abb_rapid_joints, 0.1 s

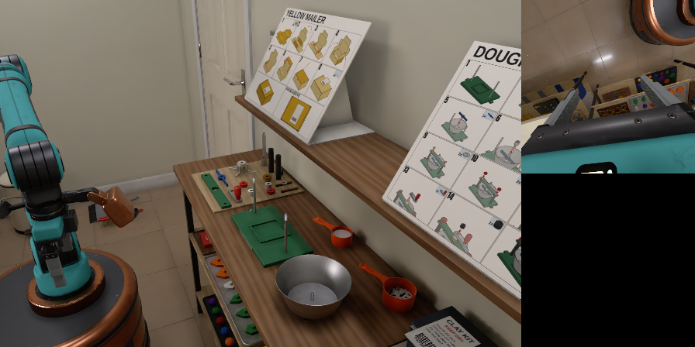R joints 74 -2 102 0 79 -74, 219 -552 176, 0 0 -100, 0 100 0, 110. Base. Camera 431 -1336 722, 24 86 -45, 96 -28 -2
MoveAbsJ [74.0,-2.0,102.4,0.0,79.5,-74.0], vmax, fine, tool0;
g_MoveTo 110.0;
Set_base [0.0,0.0,0.0];

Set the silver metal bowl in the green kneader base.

MoveAbsJ [73.9,-2.0,102.4,-0.1,79.5,-73.9], vmax, fine, tool0;
g_MoveTo 70.0;
